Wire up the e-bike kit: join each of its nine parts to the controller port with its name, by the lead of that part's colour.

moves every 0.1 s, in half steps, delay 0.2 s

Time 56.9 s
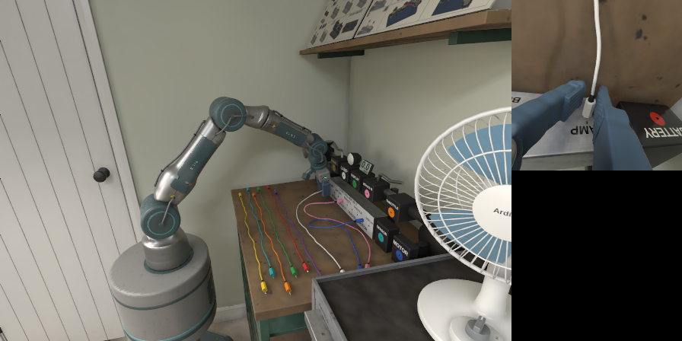C520 R562638531520593529483474595017e470535479

hold
hold
hold
R503496499
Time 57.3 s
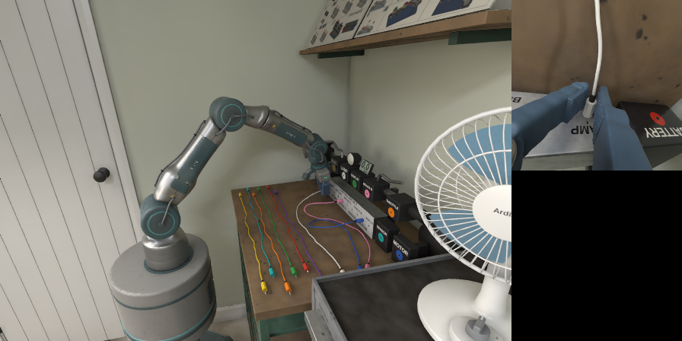C520 R562638531520593529483474595012e470535479

R506496500
R513496500499500502500
R515494501
R515494501499500502500
R509494499499500502500
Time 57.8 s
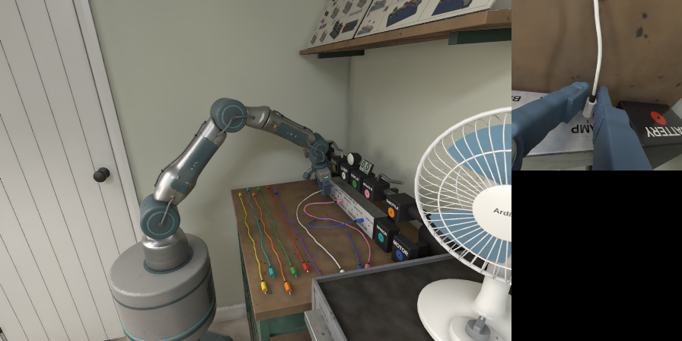C520 R563638531519594529484474595012e471536480

R509494499501500504500
hold
hold
hold
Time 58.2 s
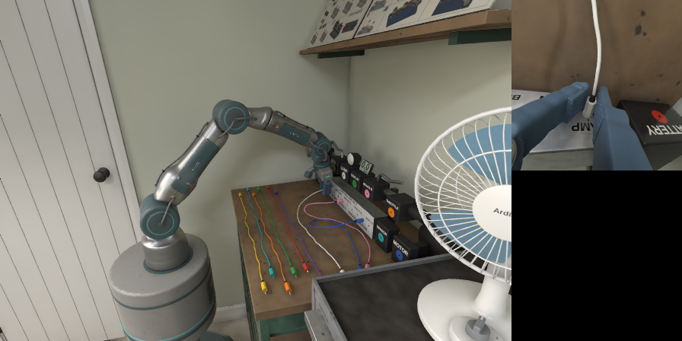C520 R563637531515595528485474595012e473537480

R504496499
R501498498500500500510
R499498497500500500504
hold
R499498497
hold
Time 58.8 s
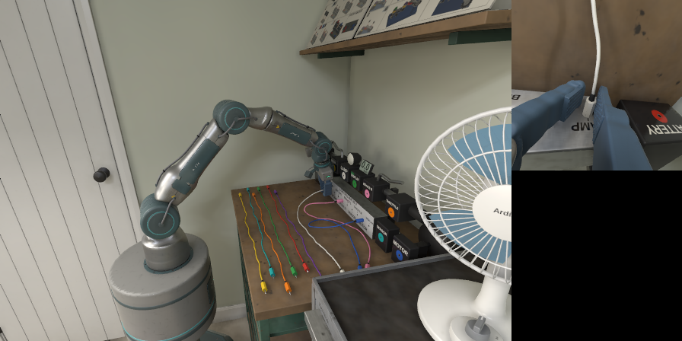C520 R564637531516595529485474595022e473537480

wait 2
R498498499
R498494499
R495482496
R491464489500502500500
R478442470501512503500
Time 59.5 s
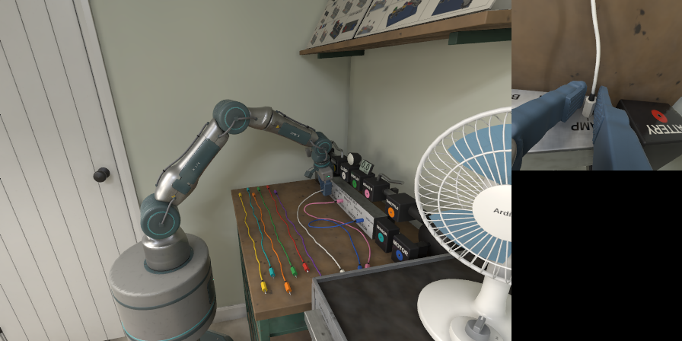C520 R564637531516595529485474595016e473537480

R467432452501524503500
R457440425503540503500
R449460404504550506503
R455476387504552506500
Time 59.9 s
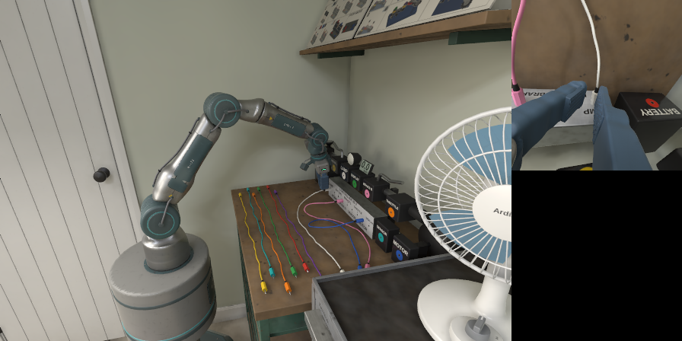C520 R559626524518594527497473596016e466531476

R462488378504548506500
R467496374504544506500
R470500372503540503500
R470500372503538503500
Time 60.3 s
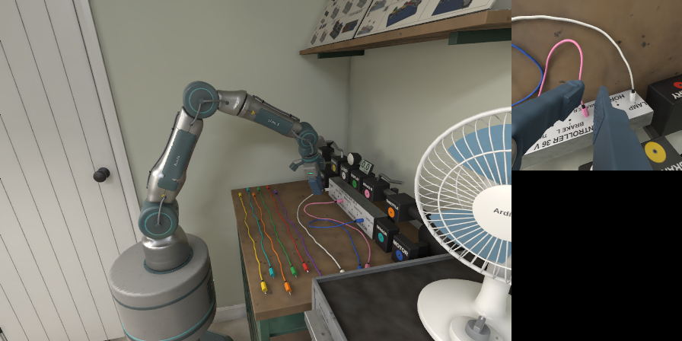C520 R550622500524594524533469589019e452520466

R470502372503538503500
R472502371503540503500
R472502373503540503500
R470500372502538501500
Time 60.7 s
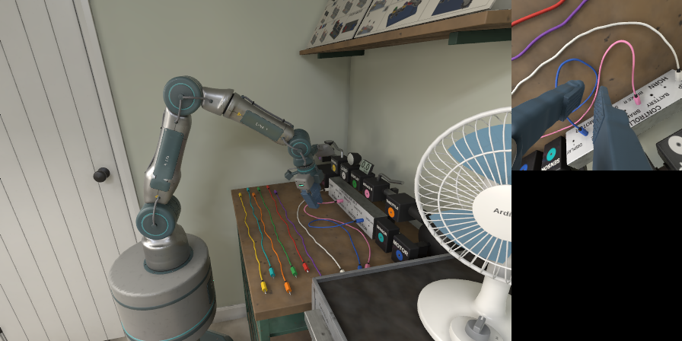C520 R544622474528594520557467575019e443516457

R470502372502538501500
R472500371502538501500
R472502371504540501500
R472502371504540501500
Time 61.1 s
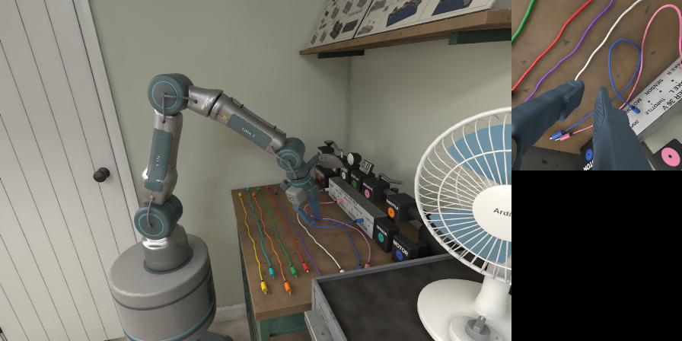C520 R538623447532594515576465555019e437514451

R472504373503538499500
R476510374503538499500
R480520380503536499500
R492536407500528500500
